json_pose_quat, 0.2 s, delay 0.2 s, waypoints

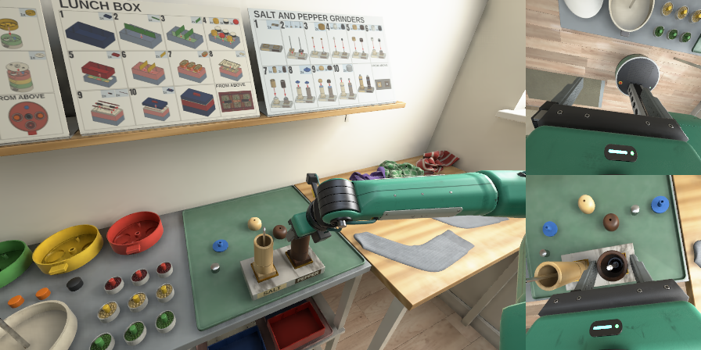R 501 -293 131, 50 0 -87, 0 -100 0, 61. L 335 383 336, 0 0 -100, 0 -100 0, 110. Base. Head -22 30. Camera 137 -33 567, 80 -32 -50, -37 -93 0
{"right": {"position": [0.501, -0.293, 0.131], "rotation": [0.000, -0.966, 0.000, -0.257], "gripper": 0.061}, "left": {"position": [0.335, 0.383, 0.336], "rotation": [0.001, 1.000, 0.001, -0.001], "gripper": 0.110}, "base": [0.000, 0.000, 0.000], "head": [-0.382, 0.524]}

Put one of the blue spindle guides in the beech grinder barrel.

{"right": {"position": [0.500, -0.294, 0.140], "rotation": [-0.002, -0.967, 0.000, -0.256], "gripper": 0.065}, "left": {"position": [0.335, 0.382, 0.336], "rotation": [-0.001, 1.000, 0.001, -0.001]}, "head": [-0.379, 0.541]}
